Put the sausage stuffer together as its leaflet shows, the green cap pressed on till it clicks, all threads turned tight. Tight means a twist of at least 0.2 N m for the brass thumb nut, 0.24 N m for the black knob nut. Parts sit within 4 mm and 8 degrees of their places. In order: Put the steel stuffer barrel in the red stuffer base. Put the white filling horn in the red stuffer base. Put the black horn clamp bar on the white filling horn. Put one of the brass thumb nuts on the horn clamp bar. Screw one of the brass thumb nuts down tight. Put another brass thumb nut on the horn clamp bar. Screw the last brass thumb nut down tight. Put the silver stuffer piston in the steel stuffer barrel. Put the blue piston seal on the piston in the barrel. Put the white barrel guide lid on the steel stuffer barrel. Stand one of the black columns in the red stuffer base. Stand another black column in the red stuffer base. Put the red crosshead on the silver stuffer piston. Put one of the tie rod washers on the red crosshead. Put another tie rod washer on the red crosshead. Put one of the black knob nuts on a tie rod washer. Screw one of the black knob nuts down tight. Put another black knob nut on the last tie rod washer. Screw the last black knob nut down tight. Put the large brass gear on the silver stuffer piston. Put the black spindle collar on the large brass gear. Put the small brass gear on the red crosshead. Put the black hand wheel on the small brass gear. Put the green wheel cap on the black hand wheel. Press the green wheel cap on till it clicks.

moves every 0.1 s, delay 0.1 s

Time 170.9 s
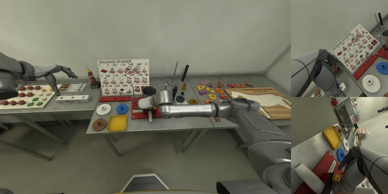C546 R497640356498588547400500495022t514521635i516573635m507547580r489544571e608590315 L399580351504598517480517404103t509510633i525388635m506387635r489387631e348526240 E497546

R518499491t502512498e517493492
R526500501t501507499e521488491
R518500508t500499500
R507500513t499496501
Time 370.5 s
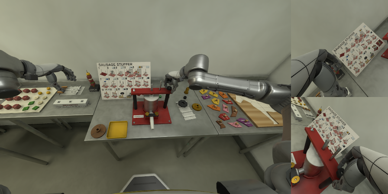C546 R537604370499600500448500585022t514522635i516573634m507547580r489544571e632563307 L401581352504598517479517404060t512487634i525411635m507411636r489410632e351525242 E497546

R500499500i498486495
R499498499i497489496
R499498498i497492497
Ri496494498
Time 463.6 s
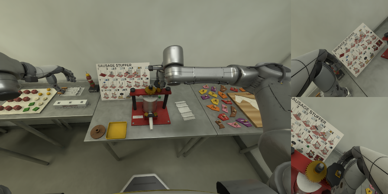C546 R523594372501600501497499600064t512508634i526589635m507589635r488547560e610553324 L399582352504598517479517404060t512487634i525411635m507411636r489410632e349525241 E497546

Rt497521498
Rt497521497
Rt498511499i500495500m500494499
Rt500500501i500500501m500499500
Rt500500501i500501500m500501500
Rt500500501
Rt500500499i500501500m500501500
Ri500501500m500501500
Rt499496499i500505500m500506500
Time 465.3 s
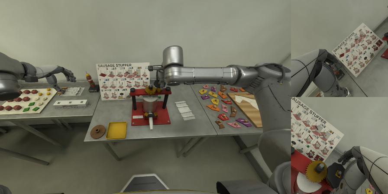C546 R523594372501600501497499600083t511501634i526601636m507601635r489544571e610553324 L399582352504598517479517404060t512487634i525411635m507411636r489410632e349525241 E497546

R501488499
R501486499
hold
hold
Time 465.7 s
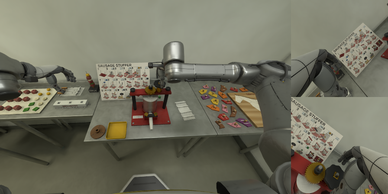C546 R522590372501600501497499600083t511501634i526601636m507601635r489543571e610551325 L399582352504598517479517404060t512487634i525411635m507411636r489410632e349525241 E497546

R502499499
hold
R503495499t501504500i500498500m500496500
R504488500500498500500t501508500i500494500m500493500
R510491502500493500500t502510500i500491500m500490500
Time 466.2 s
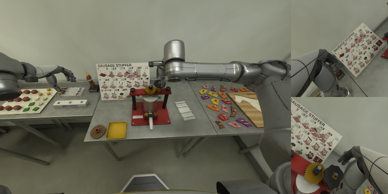C546 R523588372501600501496499600076t511505634i526598636m507597635r489543571e611550324 L399582352504598517479517404060t512487634i525411635m507411636r489410632e349525241 E497546

R519503505500487500500t502511500i500490500m500490500
R525514507500483501500t502511501i500489500m500489500
R527518507500482501500t501504501i500496500m500495500e529504477
R527519507500482501500t500503500i500496500m500496500
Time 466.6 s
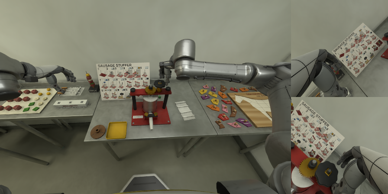C546 R533593376501600501470500595052t513517634i526586636m507585635r489543571e621551316 L399582352504598517479517404060t512487634i525411635m507411636r489410632e349525241 E497546

R526519508500482501500t500499500m500499500
R524519509500482500500t500507499i499495499m500496499r500500499
R522519509500482500500t500501500i500498500m500499500r499500500
R517519510500482501500t500506499i500496499m500497499r500500499
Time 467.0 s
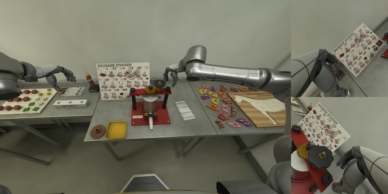C546 R542600379501600500449500586045t514520634i525582635m507582635r489543571e629552309 L399581352504598517479517404060t512487634i525411635m507411636r489410632e349525241 E497546

R511518512500482501500t500498500i500501500m500501500r500500501
R505520514500482501500i500501500
R501522516500482501500
R496528517500482500500
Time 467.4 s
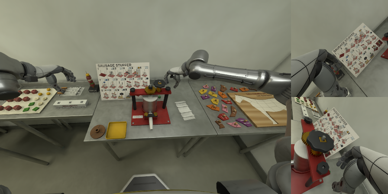C546 R544609386500600500427500569047t513519634i526583635m507583635r489543572e628554309 L399581352504598517479517404060t512487634i525411635m507411636r489410632e349525241 E497546

R491533518501482500500
R487537519501482500500
R486538520501482500500
R485539520501482500500
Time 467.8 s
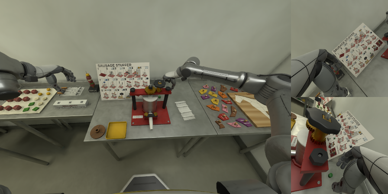C546 R539625394500600500412500547048t513519634i526583635m507583635r489543572e618562317 L399582352504598517479517404060t512487634i525411635m507411636r489410632e349525241 E497546

R486539520500482500500
R487537518500484500500
R489535515501487500500
R493530509501491500500
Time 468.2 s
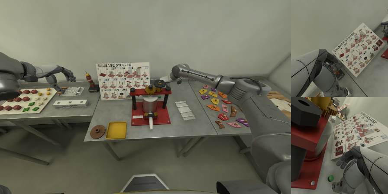C546 R533641402499600499403499525048t513519634i526583635m507583635r489543572e602573325 L399582351504598517479517404060t512487634i525411635m507411636r489410632e349525241 E497546

R498523503e481511506
R501514499
R502505499
hold
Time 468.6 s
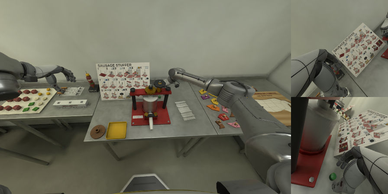C546 R533649403499600499402499521048t513519634i526583635m507583635r489543572e598576326 L399582351504598517479517404060t512487634i525411635m507411636r489410632e349525241 E497546

hold
hold
hold
R500507498501499499500t500502500i500499500m500499500
R499515498t501505500i500495500m500496500
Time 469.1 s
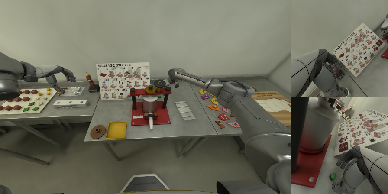C546 R533650404500600500402500521047t513519634i526583635m507583635r489543572e598577326 L399582351504598517479517404060t512487634i525411635m507411636r489410632e349525241 E497546

R500518499t501508500i500492500m500492500
R501514500t502510500i500490500m500490500
R501507499t502510500i500489500m500489500
Rt501509500i500489500m500489500
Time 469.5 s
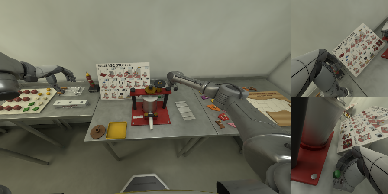C546 R532656404500600500402500521022t515531634i526569635m507570635r489543572e595580326 L399582351504598517479517404060t512487634i525411635m507411636r489410632e349525241 E497546

R501499498t501509500m500490500
Rt501507500i500495500m500496500
Rt500501499i499498499m500500499
Rt501509497i499494498m499496498r500500497
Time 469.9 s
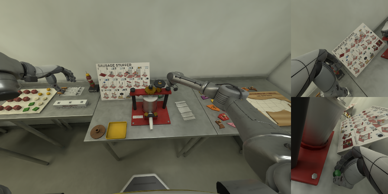C546 R532656404500600500402500521016t516534635i526566636m507566635r489543572e595580326 L399582352504598517479517404060t512487634i525411635m507411636r489410632e349525241 E497546

Rt501516494i498491496m499492496
Rt502519494i498490497m499492497r500500497
Rt502519494i498489497m500492497r500500497
Rt501518494r500500497
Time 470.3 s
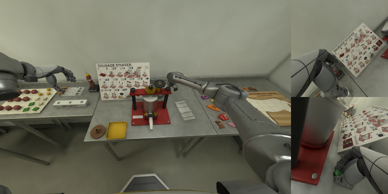C546 R532656404500600500402500521013t516535634i526565636m507564635r489544567e595580326 L399582351504598517479517404060t512487634i525411635m507411636r489410632e349525241 E497546

Rt501518494r500500497
Rt501518494i498489496r500501497
R500497499t501518494r500501497
R500486498t501518494r500501497
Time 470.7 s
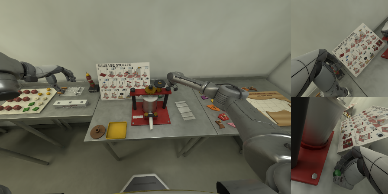C546 R532656404500600500402500521013t516535634i526565636m507564635r489544564e595580326 L399582351504598517479517404060t512487634i525411635m507411636r489410632e349525241 E497546

R501472497t501519494r500501497
R500457493t501519494
R498448490t501519494r500501498e517473499
R498443488t501519494r500501499e516469500
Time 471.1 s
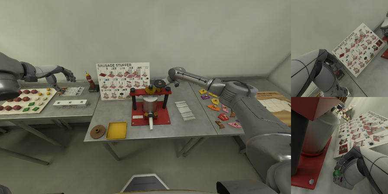C546 R531637401500600501402500521013t516535634i526565636m507563635r489546560e602572326 L399582351504598517479517404060t512487634i525411635m507411636r489410632e349525241 E497546

R498444488t501519494e513469500
R497444488t501519494e511472499
R497444488t501519494e509472499
R498444488t501518494e507473499
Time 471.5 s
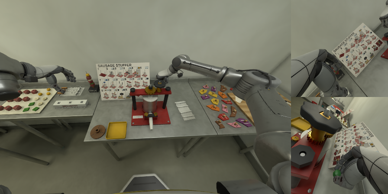C546 R530616397500600501402500521013t516535634i526565636m507564635r489546560e609559325 L399582352504598517479517404060t512487634i525411635m507411636r489410632e349525241 E497546

R498444487t501518494e505473499
R497444486t501518494e504472499
R495446482t501519494e503472499
R492455471t501519494
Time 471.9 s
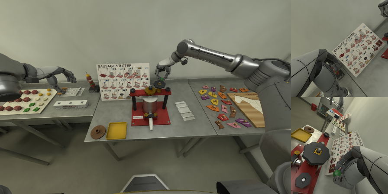C546 R528593391500600501402500521013t516535634i526565636m507564635r489546560e612547323 L399582352504598517479517404060t512487634i525411635m507411636r489410632e349525241 E497546

R489464461t501518494
R489474457t501518494
R490484460t501518494
R493498475t501519494
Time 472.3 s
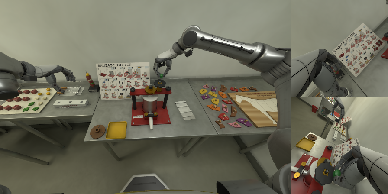C546 R523581373500600501402500521013t516535634i526565636m507564635r489546560e618540319 L399581352504598517479517404060t512487634i525411635m507411636r489410632e349525241 E497546

R497510490t501519494
R500511498t501518494
R501504500499500501500t501518494
Rt501518494
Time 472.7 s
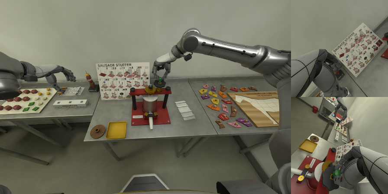C546 R522584372500600500402500521013t516535634i526565636m507563635r489546560e619541318 L399581352504598517479517404060t512487634i525411635m507411636r489410632e349525241 E497546

Rt501519494
Rt501519494m499493497
Rt501518494
R501500499t501518494
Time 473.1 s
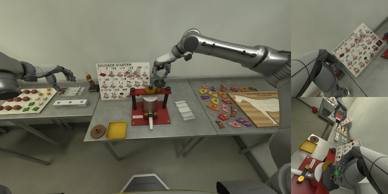C546 R522584372500600500402500521013t516535634i526565636m506563635r489546560e619541318 L399581352504598517479517404060t512487634i525411635m507411636r489410632e349525241 E497546

R502501498t500518494
R502502498t500518494
R502502498t500518494
R501503498t500518494
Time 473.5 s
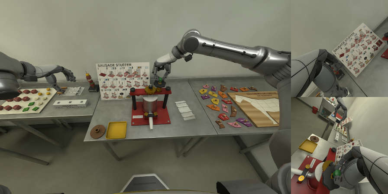C546 R523585372500600500402500521013t516535634i526565636m506563635r489546560e619542318 L399581352504598517479517404060t512487634i525411635m507411636r489410632e349525241 E497546

R501503499t500518494
R501504499t500518494i497489496
R501504499t500518494
Rt500518494
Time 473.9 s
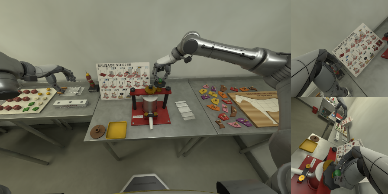C546 R523587372500600500402500521013t516535634i525565636m506563635r489546560e619543318 L399581352504598517479517404060t512487634i525411635m507411636r489410632e349525241 E497546

Rt500518494
R501500499t500518494m501494498
Rt500518494
Rt500518494
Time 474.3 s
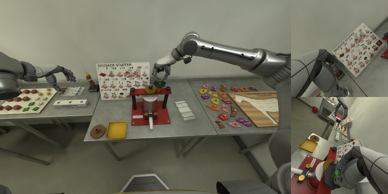C546 R523588372500600500402500521013t516535634i525565636m507564635r489546560e619543318 L399581352504598517479517404060t512487634i525411635m507411636r489410632e349525241 E497546

R501500498t499518494
R501503498t499518494
R501505499t499518494e499501501
R501505499t498512496i499491497m499496498e499501501
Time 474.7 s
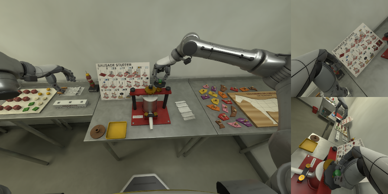C546 R523589372500600500402500521013t516535634i525565636m507563635r489546560e619544318 L399581352504598517479517404060t512487634i525411635m507411636r489410632e349525241 E497546

R502506499t499513496e499503501
R502508499t499516495i498490497m500495498e499505501
R501508499t499518494i498490496m500495498
Rt499518494i498490496m500494498
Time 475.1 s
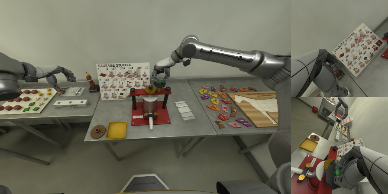C546 R523590372499600500402499521012t516535634i526564635m507563634r489546560e619544318 L399582352504598517479517404060t512487634i525411635m507411636r489410632e349525242 E497546

Rt499518494
Rt499518494
R501506499t499517494m500495498
R501504499t499517494
R501502499t499517494
R501499499t498517494
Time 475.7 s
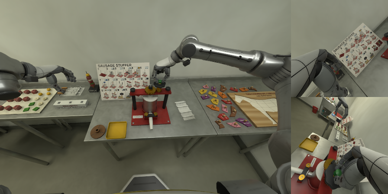C546 R523590372500600500402500521012t516535633i526564635m507563634r489546560e619544318 L399582352504598517479517404060t512487634i525411635m507411636r489410632e349525242 E497546

R501496499t498518494
R501495499t498518494
R501496498t498517495
Rt498518495
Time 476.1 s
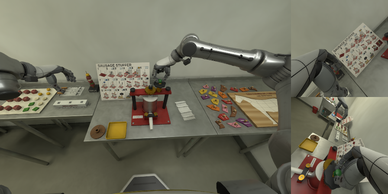C546 R523589372500600500402500521012t516535633i526565635m507563635r489546560e619543318 L399582352504598517479517404060t512487634i525411635m507411636r489410632e349525241 E497546

Rt498518494
Rt498518494
R501498499t498518494
R501496499t498518494i498489497
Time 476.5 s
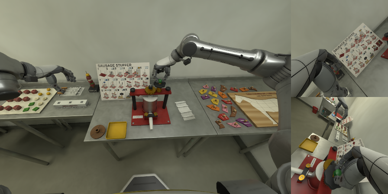C546 R523589372500600500402500521012t516535634i526565635m507563635r489546560e619543318 L399582352504598517479517404060t512487634i525411635m507411636r489410632e349525241 E497546

R501495499t498518494
Rt498517494
Rt498517494
Rt498517494
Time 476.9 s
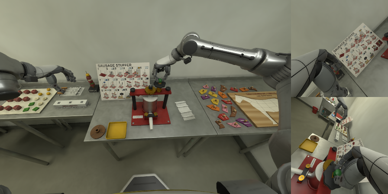C546 R523588372500600500402500521012t516536634i526565636m507563635r489546560e619543318 L399582352504598517479517404060t512487634i525411635m507411636r489410632e349525241 E497546

Rt498517494
R501501499t499526489i496485494m499490495
R501503499t500530487i496483493m499488494
R502505499t500531487i496481492m499487494
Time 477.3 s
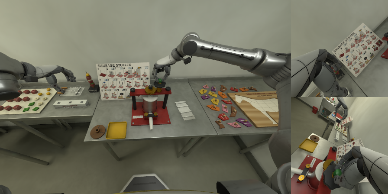C546 R523589372500600500402500521011t516537633i526565636m506563634r489546560e619543318 L399582352504598517479517404060t512487634i525411635m507411636r489410632e349525241 E497546

R502506499t500530487i497480492m500487494
R501506499t500530487
R501506499t500530487
R502507498t500531487i495482493
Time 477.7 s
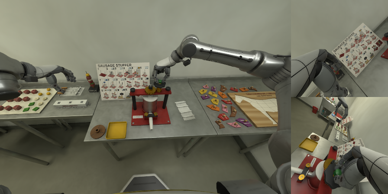C546 R523590372499600500402499521010t516536634i527563635m507562634r489546560e619544318 L399582352504598517479517404060t512487634i525411635m507411636r489410632e349525241 E497546

R502510498t500531487
R502511499t500530487m499488495
Rt503531487i496484494m499486494
Rt503530487
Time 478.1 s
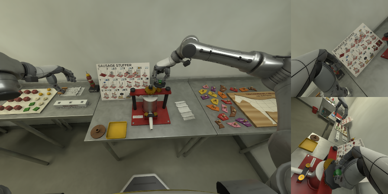C546 R523590373499600500402499521011t516536634i526564635m507562635r489546560e619545319 L399582352504598517479518404060t512487634i525411635m507411636r489410632e349525243 E497546

Rt503530487
Rt503530487m499487493
R502509499t503530488i497484494
R502506499t503530488
R502502499t503530488
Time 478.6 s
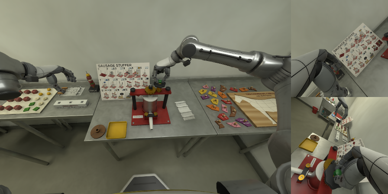C546 R523590373499600500402499521011t516536634i526564635m507562634r489546560e619545319 L399582352504598517479517404060t512487634i525411635m507411636r489410632e349525242 E497546

R502499499t503530488
R502497499t503530488
Rt503530488
Rt503529488
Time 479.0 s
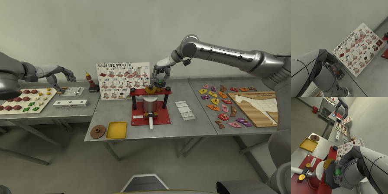C546 R523590372500600500402500521011t516536634i526565636m507562634r489546560e619544318 L399582352504598517479517404060t512487634i525411635m507411636r489410632e349525241 E497546

Rt503528489m499487494
Rt503527489
R501498499t503527489m499488494
R502496498t503527489i497484494
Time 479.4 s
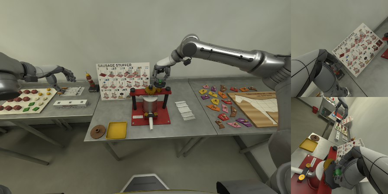C546 R523589372500600500402500521011t516536634i526565636m507562635r489546560e619544318 L399582352504598517479517404060t512487634i525411635m507411636r489410632e349525241 E497546

R502495498t503527489
Rt503526490
Rt503526490
Rt503526490
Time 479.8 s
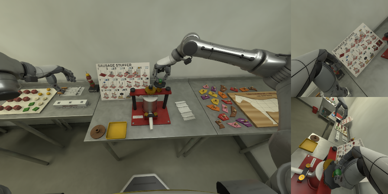C546 R523588372500600500402500521011t516536634i526565636m507563635r489546560e619543318 L399582352504598517479517404060t512487634i525411635m507411636r489410632e349525241 E497546

Rt503526490
R501501499t503526490
R501504499t503526490
R501506499t503526489
R502507499500500501500t503527489
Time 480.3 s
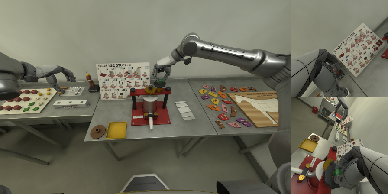C546 R523589372500600500402500521011t516536634i526564636m507562635r489546560e619544318 L399582352504598517479517404060t512487634i525411635m507411636r489410632e349525241 E497546

R502506499t503527489
R502508499t504528489i496483494m498487494
R502510499499500500500t504529488
R502513499t504529488i496483493
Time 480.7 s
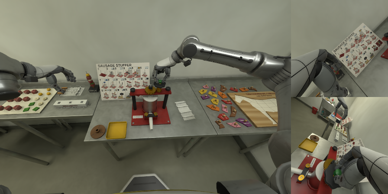C546 R523590373498600500402498521011t516536634i526564636m506562634r489546560e620545318 L399582352504598517479518404060t512487634i525411635m507411636r489410632e349525242 E497546

R502514500499500500500t503529488i497484494
Rt503529488
Rt503530487i497483493
Rt503530487m500487493
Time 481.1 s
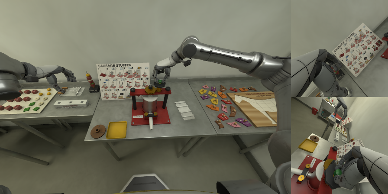C546 R523590373498600500402498521010t516536633i526564635m505562634r489546560e619546319 L399582352504598517479518404060t512487634i525411635m507411636r489410632e349525243 E497546

R502514499t503530487
R502513499t503531487
R502510499t503531487e500501500
R502507499t503531487
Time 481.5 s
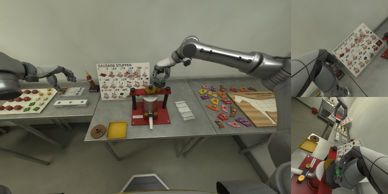C546 R523590373498600499402498521010t516537633i526565635m505561634r489546560e619545319 L399582352504598517479517404060t512487634i525411635m507411636r489410632e349525243 E497546

R502504499t503531486i497482493
R502501499t503531486
R502498499t503531487
R501497498t503530487
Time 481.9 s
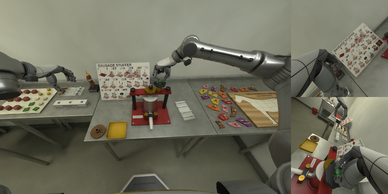C546 R523590372498600499402498521009t516537633i528565635m505561634r489546560e620544317 L399582352504598517479517404060t512487634i525411635m507411636r489410632e349525241 E497546

R501497498t503530487
Rt503529488
Rt503528488m501488494
Rt503528488
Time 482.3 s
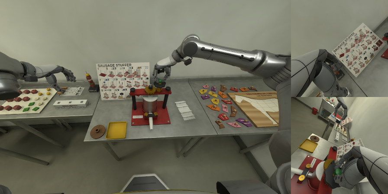C546 R523589372498600499402498521009t516537633i528565635m505561634r489546560e620544317 L399581352504598517479517404060t512487634i525411635m507411636r489410632e349525241 E497546

R501498499t503527489i495483494
R501497499t503527489
R501497499t503526489m499488494
R500498499t503526490m499489495
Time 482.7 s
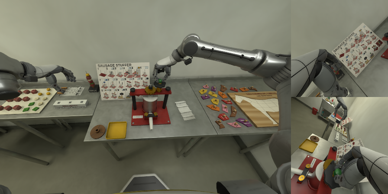C546 R523589372498600499402498521010t516537633i527565636m506561634r489546560e620543317 L399581352504598517479517404060t512487634i525411635m507411636r489410632e349525241 E497546

Rt503525490i496483493
R501499499t503524490
Rt503525491
R501501499t503525490
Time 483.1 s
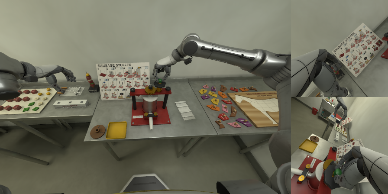C546 R523588372498600499402498521010t516537633i526565636m505561634r489546560e620543318 L399582352504598517479517404060t512487634i525411635m507411636r489410632e349525241 E497546

R501503499499501501500t504527489i497482493m501489494
R501505499t504527489
R501506499499500501500t504527489
R501506499t504527489
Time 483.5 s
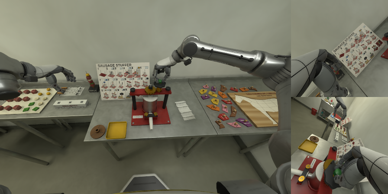C546 R523590372497600498402497521010t516537633i528564636m507562634r489546560e620545318 L399582352504598517479517404060t512487634i525411635m507411636r489410632e349525241 E497546

R502507499499500501500t504526490i495484494
R502510499
R502512499
R501515499498500501500t503526489i496484494
